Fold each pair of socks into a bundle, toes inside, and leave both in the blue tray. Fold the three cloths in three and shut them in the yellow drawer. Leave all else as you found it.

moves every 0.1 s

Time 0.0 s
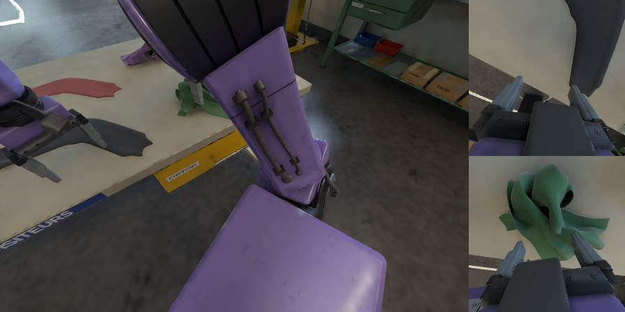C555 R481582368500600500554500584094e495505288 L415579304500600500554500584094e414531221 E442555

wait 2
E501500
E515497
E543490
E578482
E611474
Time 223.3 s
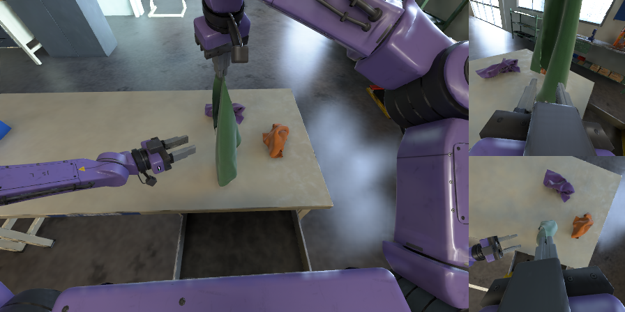C554 R491557357490593536586490550002e568533302 L466606340580521556558500418040e373548259 E497554

hold
hold
hold
L504501503500497500492
L508504507501494499500
L514507513501490499500
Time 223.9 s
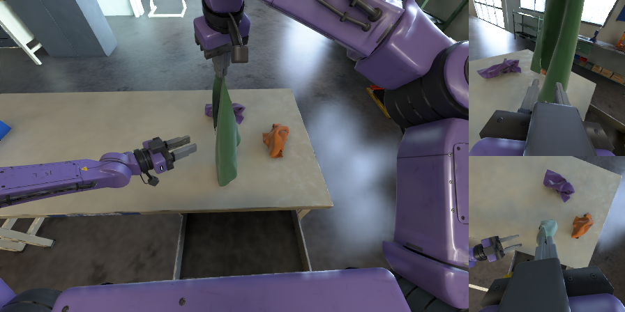C554 R491557357490593536586490550002e568533302 L467606341579520558559500420032e373550259 E497554

L517509518501486498500e509512527
L519510522501483499500e521498539
L520511524501482499500e530490546
L520511526501483500500e534487547
L519510527501486500500
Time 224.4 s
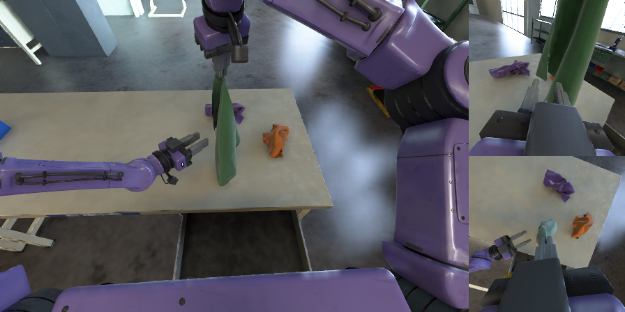C554 R491557357490593536586490550002e568533302 L474610350565517574575500434032e380551272 E497554

L519509527500489500500
R500500500 L519507527500492500500
L519505525
L518504524
L516503519
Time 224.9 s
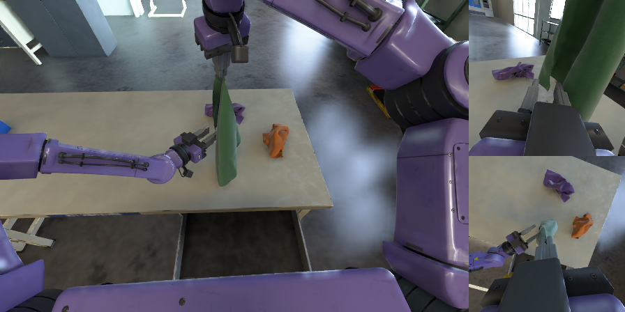C554 R491557357490593536586490550002e568533302 L482613359559517579580500440032e391549285 E497554

L512502515
L507501509
hold
L501500502
hold
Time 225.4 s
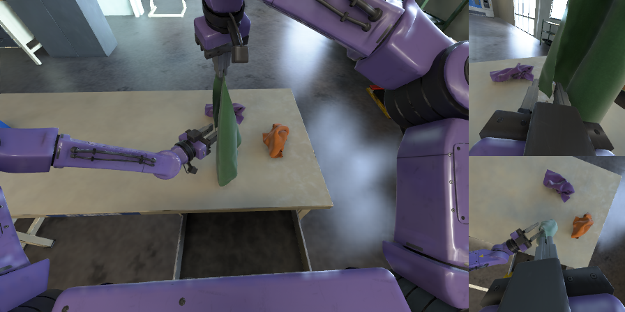C554 R491557357490593536586490550002e568533302 L484613363559517579580500441032e395549289 E497554

hold
hold
hold
hold
hold
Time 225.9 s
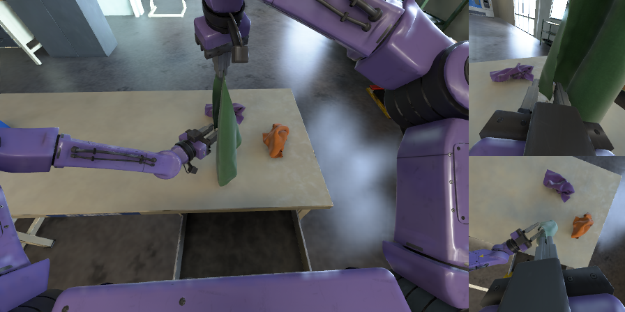C554 R491557357490593536586490550002e568533302 L484613363559517579580500441032e395549289 E497554

hold
hold
hold
hold
hold
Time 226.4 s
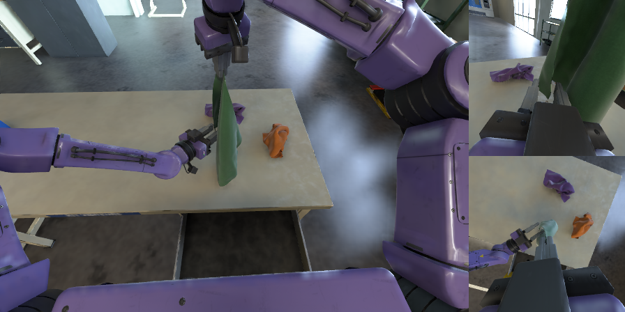C554 R491557357490593536586490550002e568533302 L484613363559517579580500441032e395549289 E497554

hold
hold
L500500500500500500468
hold
hold
hold
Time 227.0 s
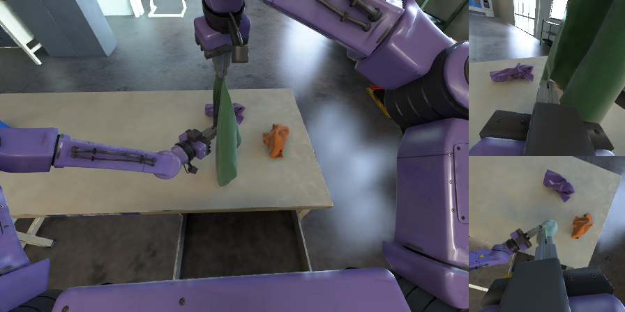C554 R491557357490593536586490550002e568533302 L484613363559517579580500441002e395549289 E497554

hold
hold
hold
hold
hold
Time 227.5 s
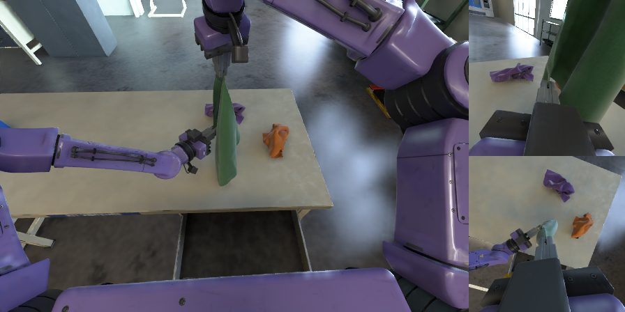C554 R491557357490593536586490550002e568533302 L484613363559517579580500441002e395549289 E497554

hold
hold
hold
hold
hold
hold
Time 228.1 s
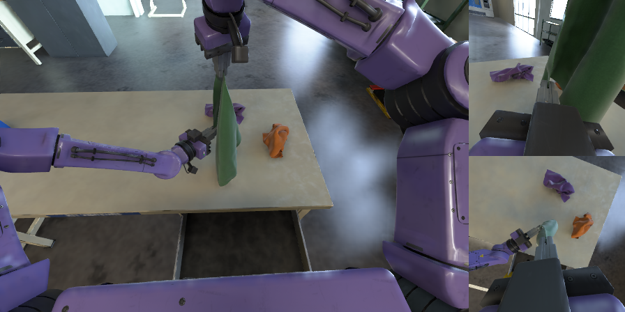C554 R491557357490593536586490550002e568533302 L484613363559517579580500441002e395549289 E497554

hold
hold
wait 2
Le494508498
Le484522494
Le476535490
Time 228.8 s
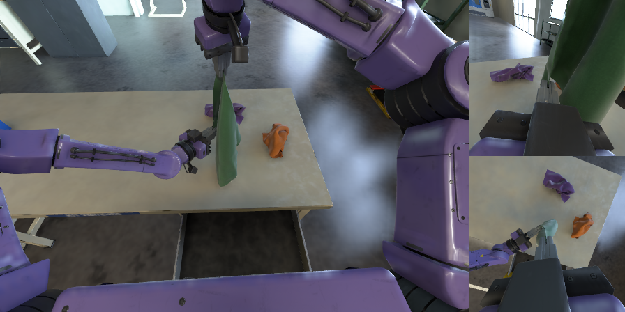C554 R491557357490593536586490550002e568533302 L484613363558517579580500441002e394551288 E497554

Le473542487
Le474545485
Le478544485
Re500500500 Le482543485
Le487542486
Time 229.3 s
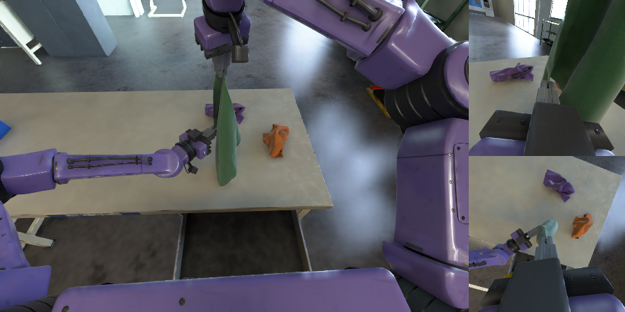C554 R491557357490593536586490550002e568533302 L484613363558518579580500441002e385567283 E497554

R501499500500499500500 L498499500500501500500e488537485
R501499499500497500500 L495498499499505501500e489524485
R502499499500494500500 L492497498498509502500
R503499499500490500500 L487494497497515504500
R505499498500487500500 L484492495496520505500
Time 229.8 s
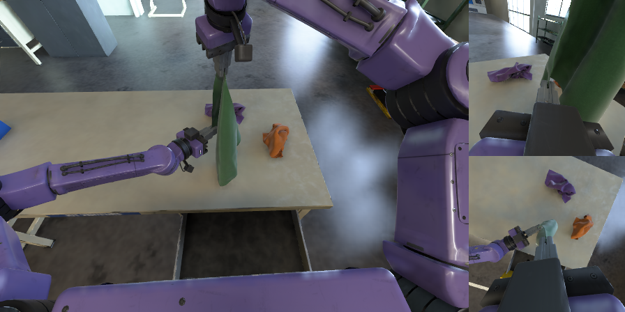C554 R491557357488593536584490553002e569533302 L483613362562519576577500437002e381575278 E497554

R507499498500486500500 L482489493495523506500
R508499497500485500500 L482487492495524506500
R508498497500485500500 L483485490495525507500
R509498497500485501500e515511503 L483483489495525508500
R510498496500484501500e516512503 L484482488495525509500
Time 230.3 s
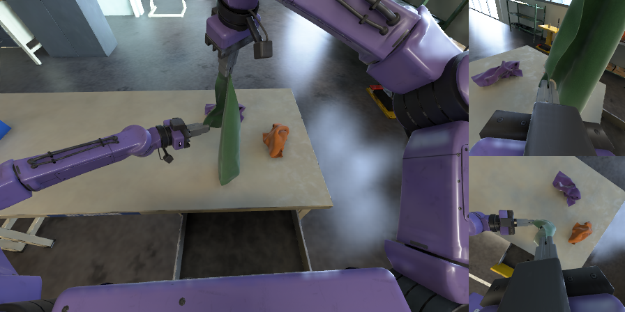C554 R494556356481593533572490569002e574536303 L476608359581530551553501415002e376571272 E497554

R512499496501485501500e517513503 L485479488495524511500
R513499494501484501500 L486477488495524512500
R515499494501485501500 L487474488496523512500
R515499493501485501500 L487472488496523512500
R516499493501485501500 L488471489496522513500
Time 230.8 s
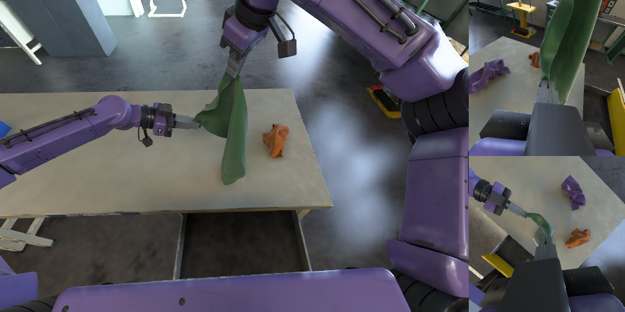C554 R499556354473592529557490582002e581541303 L470599355587544523525502403002e377564273 E497554

R516499492501485501500 L490470490497519515500
R517498492501484501500 L491469491498514518500
R518498491501484501500 L493467490500508522500
R518499491501484501500e519514497 L495465489501504525500
R519498491501485502500e518515497 L497464486502501526500
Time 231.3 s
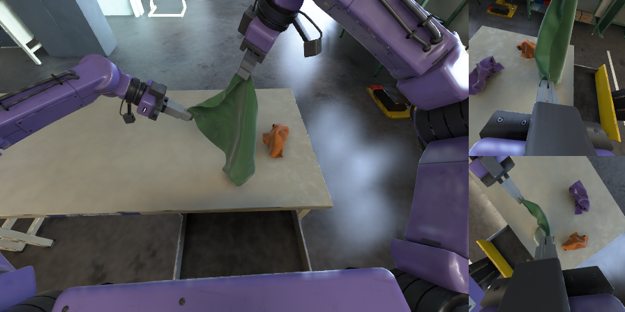C554 R506556351467591525539490592002e589545301 L467587351577564507506503400002e381553275 E497554

R519499491501485502500 L498463485503500526500
R519499492501485502500 L499462484503499526500
R519499492501485502500 L499462484503499526500
R519499491501485502500 L500462485503499527500
R520498490502485502500 L500462486503499527500
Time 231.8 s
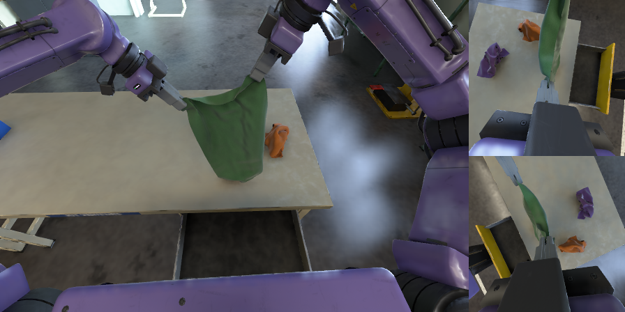C554 R513555348460590519520489597002e596550300 L466573345551585510505508400002e387537274 E497554

R520499489502485502500 L501462487503498527500e530459498
R519498487501485502500 L501462487503498526500
R518498486501488503500 L501464488503498524500
R515498486500491503500e515510492 L500467489502498522500
R512497487500494503500 L500473491502498518500
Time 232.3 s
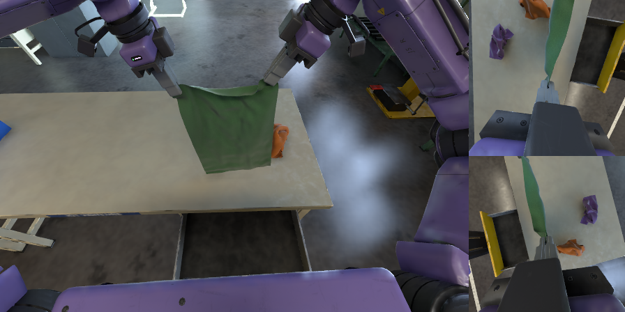C554 R520555343454588513504487599002e603553297 L466559340520597514504514401002e399522272 E497554

R509498489500496503500 L500480493501499514500
L500488496
L500494498
R500499499
hold
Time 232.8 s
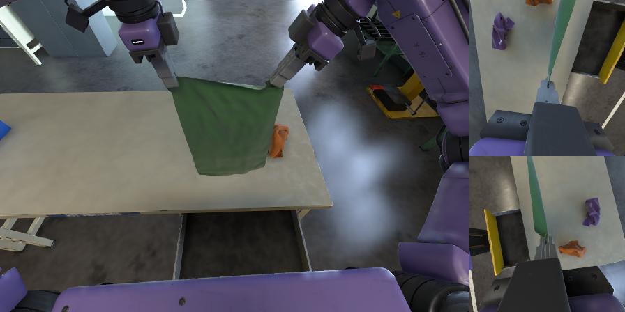C554 R522554340451586511501487599002e605555295 L466554339508599515503515401002e405517271 E497554

L500500499501500500500
hold
hold
hold
hold
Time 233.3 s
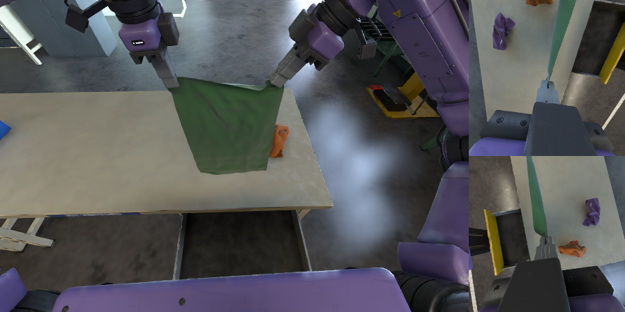C554 R522554340451586511501487599002e605555295 L466554339508598516503516401002e405517271 E497554

hold
hold
hold
hold
hold
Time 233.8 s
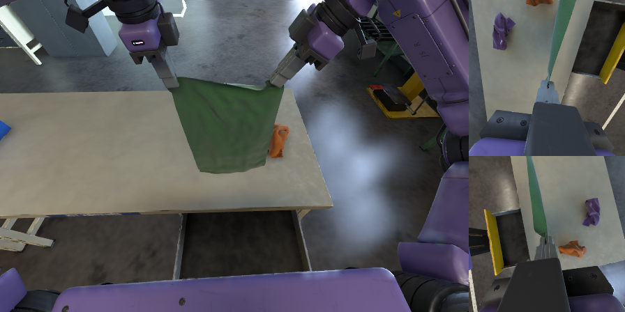C554 R522554340451586511501487599002e605555295 L466554339508598516503516401002e405517271 E497554

hold
hold
hold
hold
hold
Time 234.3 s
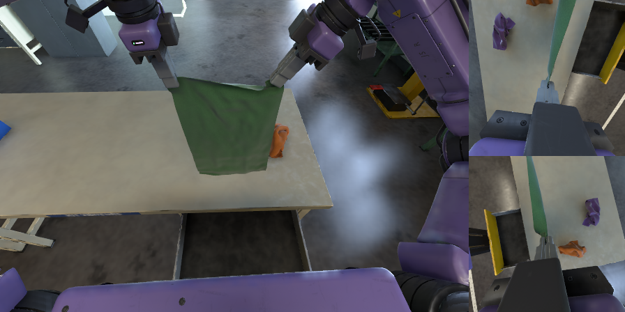C554 R522554340451586511501487599002e605555295 L466554339508598516503516401002e405517271 E497554

hold
hold
hold
hold
hold
